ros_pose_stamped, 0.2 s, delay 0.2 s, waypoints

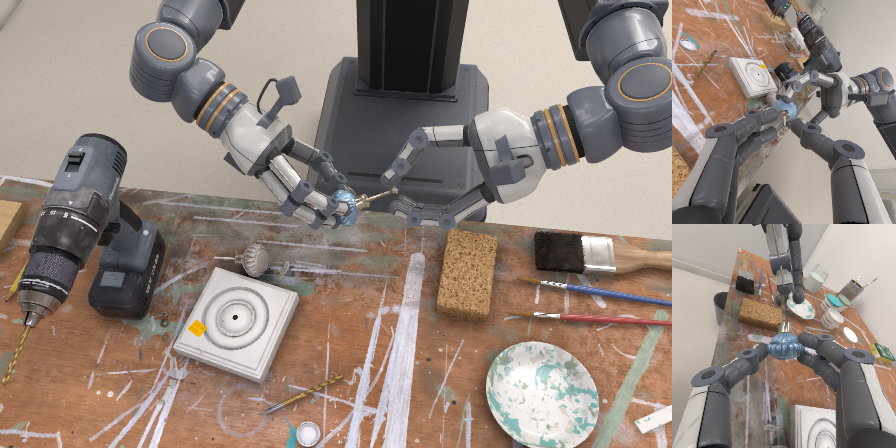R 725 -34 127, 34 82 -46, 87 -9 48, 30, tips 0 -25 145, 12 23 146, -12 22 146. L 724 35 158, 18 -88 -43, -62 -44 65, 13, tips 0 16 146, 12 -14 147, -12 -15 147. Camera 1081 48 660, -52 -13 -85, -15 99 -6
right_pose: {position: {x: 0.7253, y: -0.0343, z: 0.1270}, orientation: {x: -0.550, y: -0.655, z: -0.495, w: 0.155}}
right_gripper: {position: 0.0303}
right_thumb: {thumb_x: 0.0000, thumb_y: -0.0250, thumb_z: 0.1451}
right_index: {index_x: 0.0115, index_y: 0.0230, index_z: 0.1458}
right_middle: {middle_x: -0.0115, middle_y: 0.0219, middle_z: 0.1455}
left_pose: {position: {x: 0.7238, y: 0.0353, z: 0.1583}, orientation: {x: 0.812, y: -0.235, z: 0.248, w: 0.473}}
left_gripper: {position: 0.0128}
left_thumb: {thumb_x: 0.0000, thumb_y: 0.0156, thumb_z: 0.1456}
left_index: {index_x: 0.0115, index_y: -0.0140, index_z: 0.1465}
left_middle: {middle_x: -0.0115, middle_y: -0.0147, middle_z: 0.1466}

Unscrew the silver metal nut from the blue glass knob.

right_pose: {position: {x: 0.7251, y: -0.0340, z: 0.1268}, orientation: {x: -0.550, y: -0.657, z: -0.493, w: 0.154}}
right_gripper: {position: 0.0160}
right_thumb: {thumb_x: 0.0000, thumb_y: 0.0059, thumb_z: 0.1312}
right_index: {index_x: 0.0115, index_y: -0.0001, index_z: 0.1375}
right_middle: {middle_x: -0.0115, middle_y: -0.0046, middle_z: 0.1329}
left_pose: {position: {x: 0.7183, y: 0.0336, z: 0.1596}, orientation: {x: 0.598, y: -0.597, z: 0.443, w: 0.299}}
left_gripper: {position: 0.0127}
left_thumb: {thumb_x: 0.0000, thumb_y: 0.0157, thumb_z: 0.1456}
left_index: {index_x: 0.0115, index_y: -0.0140, index_z: 0.1469}
left_middle: {middle_x: -0.0115, middle_y: -0.0150, middle_z: 0.1466}
